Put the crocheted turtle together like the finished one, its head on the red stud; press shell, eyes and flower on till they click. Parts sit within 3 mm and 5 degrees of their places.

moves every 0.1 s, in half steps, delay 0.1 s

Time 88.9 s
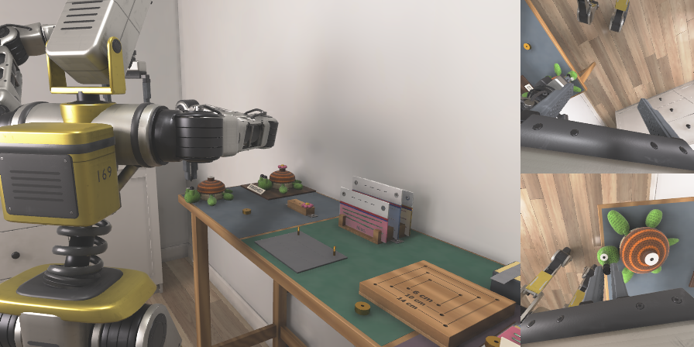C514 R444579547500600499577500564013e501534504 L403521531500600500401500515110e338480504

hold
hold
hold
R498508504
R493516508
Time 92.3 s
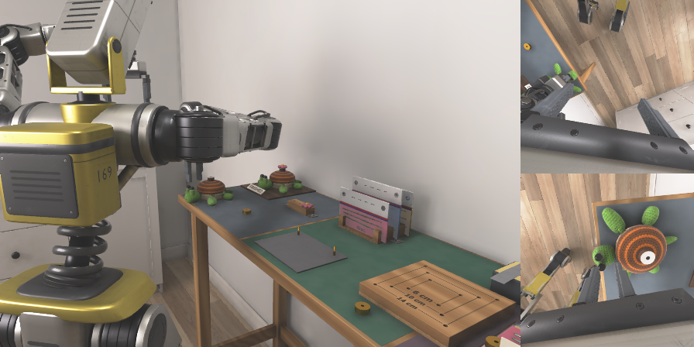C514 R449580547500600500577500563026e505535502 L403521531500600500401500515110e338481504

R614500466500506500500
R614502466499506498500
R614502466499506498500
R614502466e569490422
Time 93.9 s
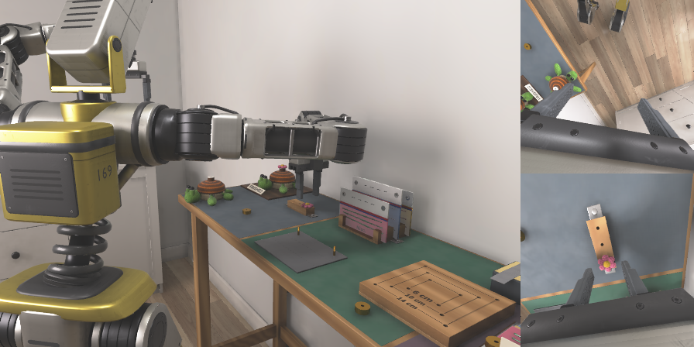C514 R536585520500600500586500551048e545532449 L403521531500600500401500515110e338480504

hold
R497514500
R497528500
R499534498
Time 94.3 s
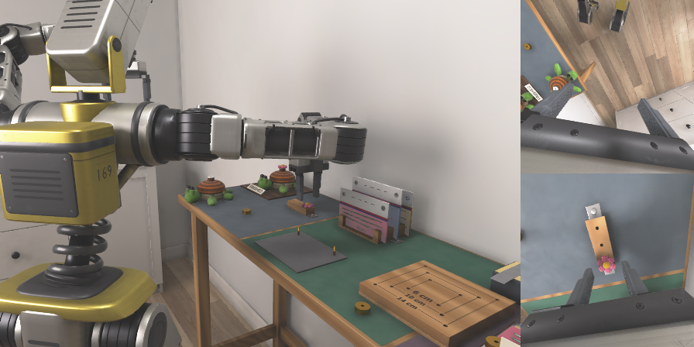C514 R536587520500600500586500551048e545533449 L403521531500600500401500515110e338480504

R500530500
R500518500
hold
hold
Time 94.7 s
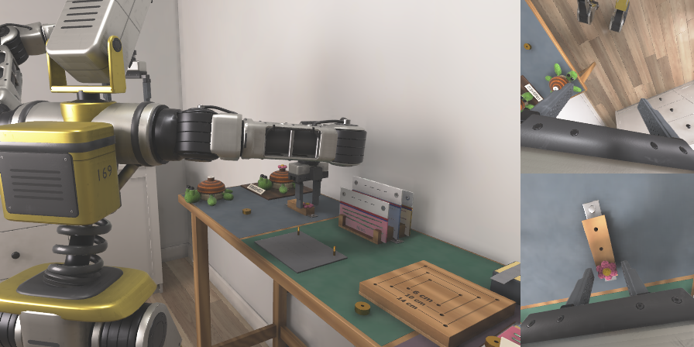C514 R536592520500600500586500551048e545534449 L404521531500600500401500515110e338480504

R499500498501500502475
hold
hold
hold
hold
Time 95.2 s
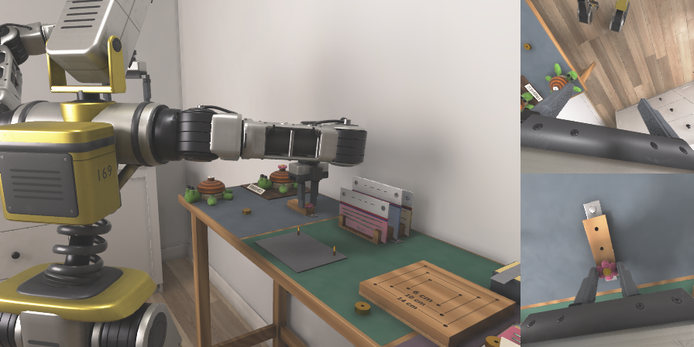C514 R535592520500600500586500551032e545534449 L403521531500600500401500515110e338480504

hold
R500490500
R498478501
R489458505500502500500
R474440512500504500500
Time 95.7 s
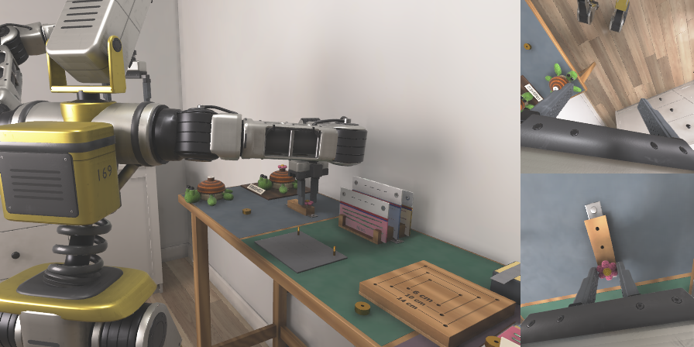C514 R535588520500600500586500551032e545533449 L404521531500600500401500515110e338480504

R443432527499508498500
R415432540499510498500e482486567
R395438547500512500500e475484578
R389450549500516500500e467486584
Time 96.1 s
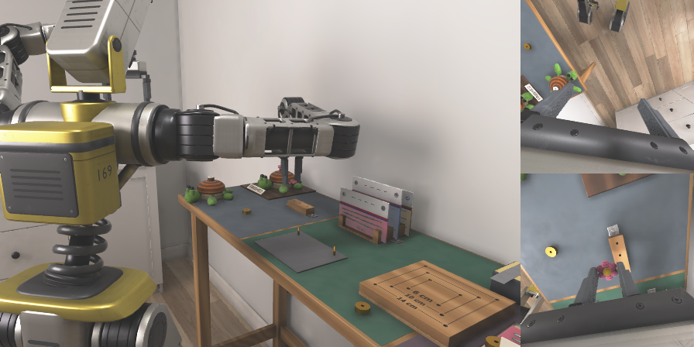C514 R521574527500600500589500546032e543531457 L403521531500600500401500515110e338480504

R388472550500516500500
R389492551501516502500
R388506550501516502500
R386510551500514500500
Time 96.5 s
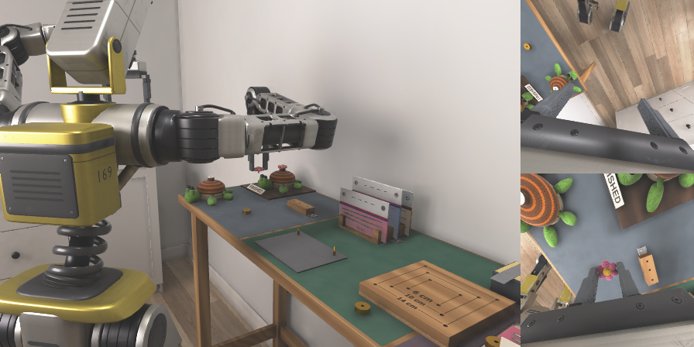C514 R496569538500600500594500534032e534529476 L404521531500600500401500515110e338480504

R386510551500514500500
R391510550501516502500
R398510547501514502500
R411510540501512502500
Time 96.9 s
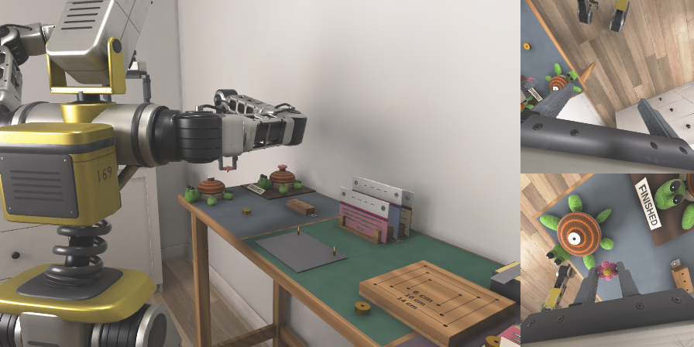C514 R469571551500600500597500522032e514530497 L404521531500600500401500515110e338480504

R438506528500508500500
R468504514502504499500
R489502505
R498500501
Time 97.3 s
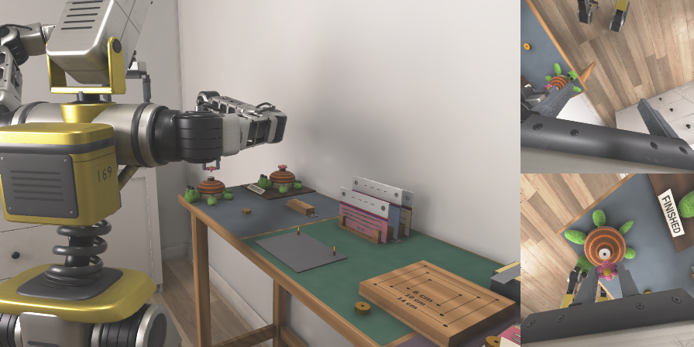C514 R460572555501600500598499518032e506530501 L403521531500600500401500515110e338480504

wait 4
R502500499
hold
hold
hold
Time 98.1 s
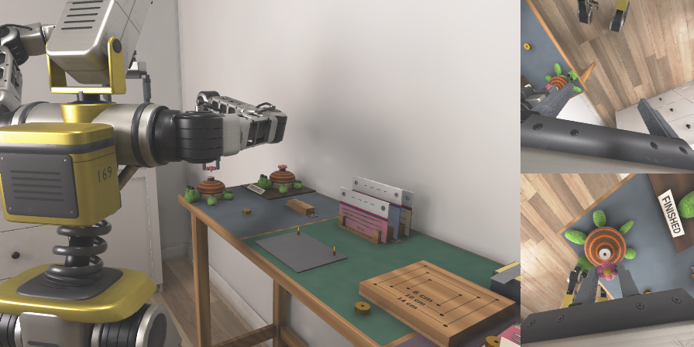C514 R460572555500600500598500518032e506530501 L403521531500600500401500515110e338480504

R499504508
R497506517
R495510521
R496512518
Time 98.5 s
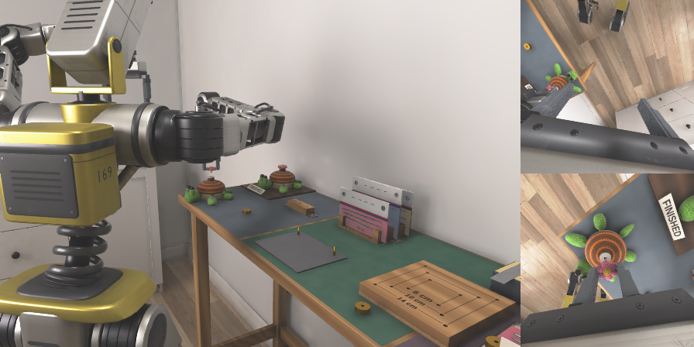C514 R459573557500600500598500518032e505530502 L403521531500600500401500515110e338480504

R498516511501500502500
R498516504
R500516500
R500516500
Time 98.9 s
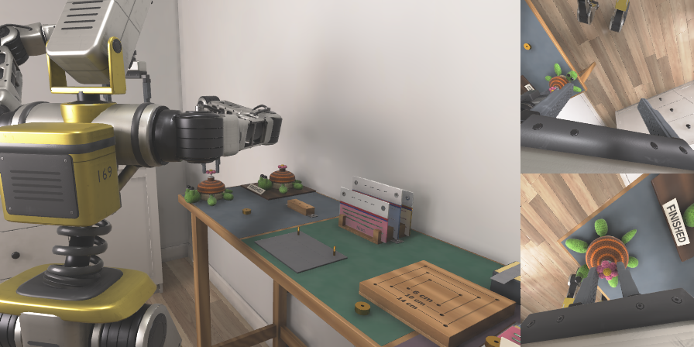C514 R459576559500600501598500518032e503531503 L404521531500600500401500515110e338480504

R500514500
R500512500
R500514500
R500518500
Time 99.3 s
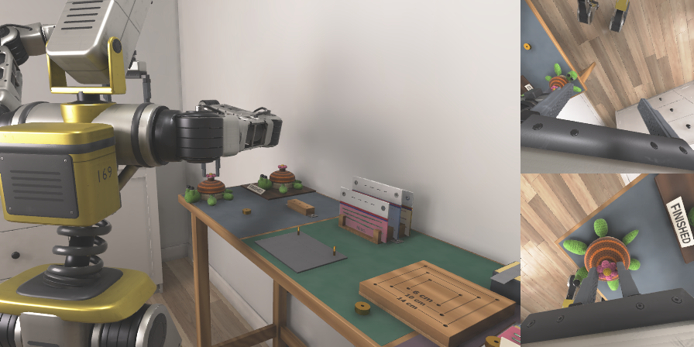C514 R459579559500600501598500518032e503533503 L403521531500600500401500515110e338480504

hold
hold
R501512502
R501508502
R500504500
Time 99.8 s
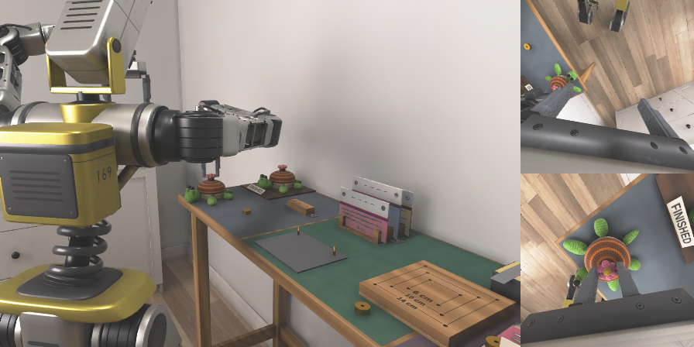C514 R459579559500600501598500518032e503533503 L403521531500600500401500515110e338480504

R500502500
hold
hold
R501500502500500500512
hold
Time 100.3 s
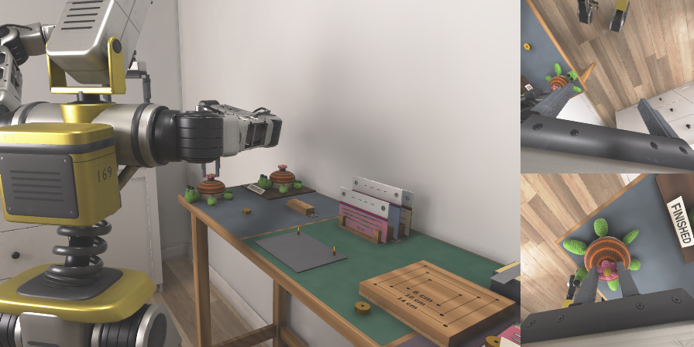C514 R459579559500600501598500518033e503533503 L403521531500600500401500515110e338481504

R500500500
hold
R500494500
R500484497
R501466482
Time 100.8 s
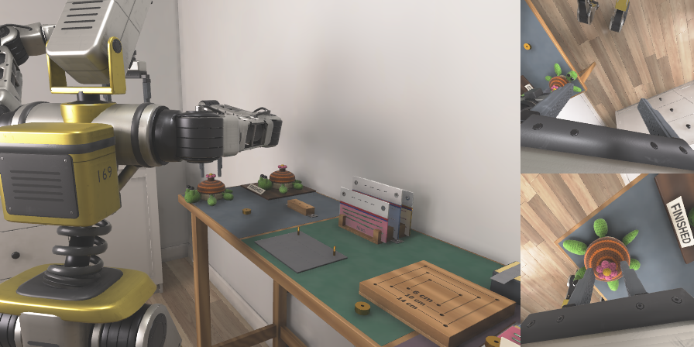C514 R459578559500600501598500518044e503532503 L404521531500600500401500515110e338480504

R506448454
R509438424
R513434399e565454460
R512440405e556442462
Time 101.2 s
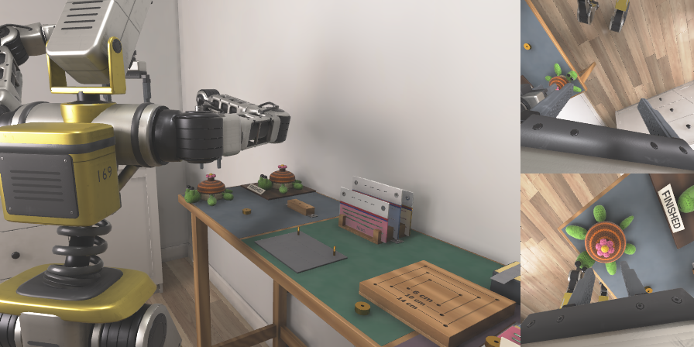C514 R460569550500600501598500518044e510529499 L403521531500600500401500515110e338480504

R509452434e533456474
R502470466e515476487
Re504488495
R500498497
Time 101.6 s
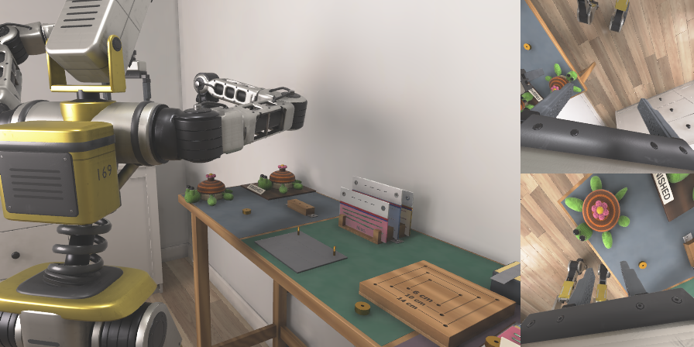C514 R462558535500600501598500518044e519520493 L403521531500600500401500515110e338480504

hold
hold
hold
hold
R498502501
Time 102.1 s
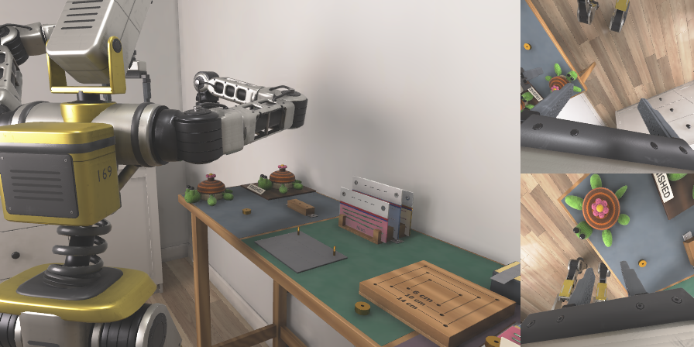C514 R462558534500600501598500518044e519519493 L403521531500600500401500515110e338480504

hold
hold
hold
hold
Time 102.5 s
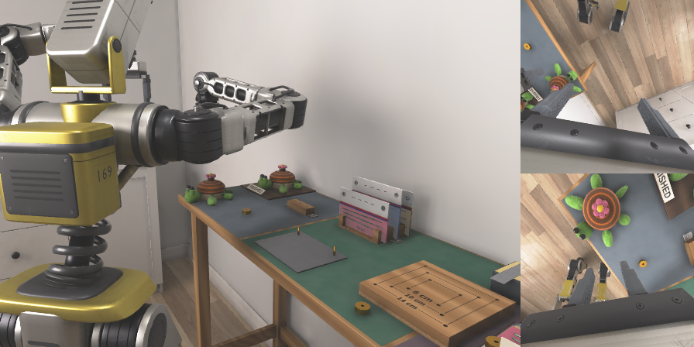C514 R461558535500600501598500518044e518519493 L403521531500600500401500515110e338480504

hold
hold
hold
hold
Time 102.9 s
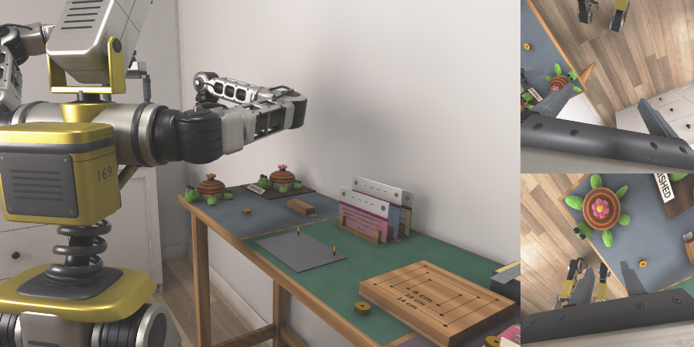C514 R461558535500600501598500518044e518519493 L403521531500600500401500515110e338480504

hold
hold
hold
hold
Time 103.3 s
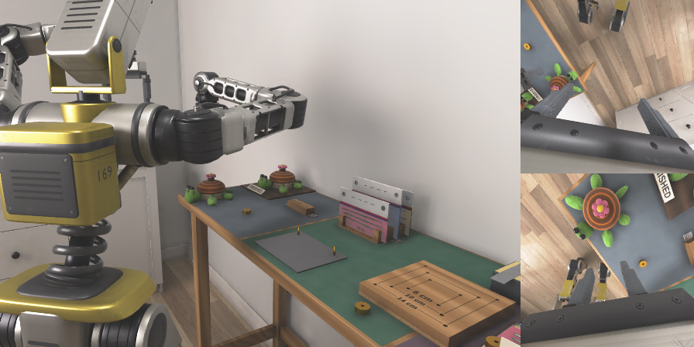C514 R461558535500600501598500518044e518519493 L403521531500600500401500515110e338480504

done
